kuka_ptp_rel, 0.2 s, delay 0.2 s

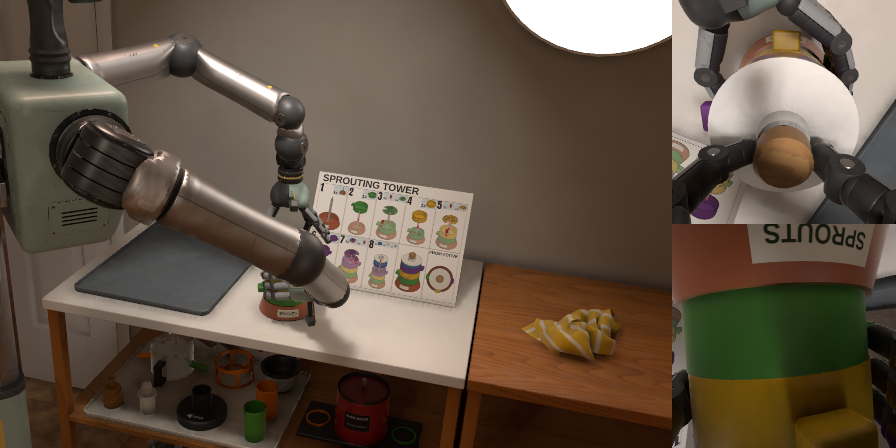R joints 60 17 -105 57 0 36 -33, 591 111 86, 6 94 -34, -100 7 0, 104, tips 0 -63 146, 23 57 147, 0 58 147, -23 58 147. L joints 100 19 -117 82 -68 12 126, 594 123 197, 1 1 -100, -89 45 0, 29, tips 0 24 144, 23 -94 136, 0 -23 146, -23 -94 137. Torso joints 845. Base. Camera -217 -1292 937, 51 76 -39, 84 -53 6

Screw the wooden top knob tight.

R: GRIP(88.6)
L: PTP_REL {A1 2.64, A2 -1.16, A3 -4.60, A4 1.42, A5 4.33, A6 2.21, A7 -20.61}
L: GRIP(14.6)
L: SET_index({index_x 0.0, index_y 4.7, index_z 2.9})
L: SET_ring({ring_x 0.0, ring_y 1.6, ring_z 0.7})
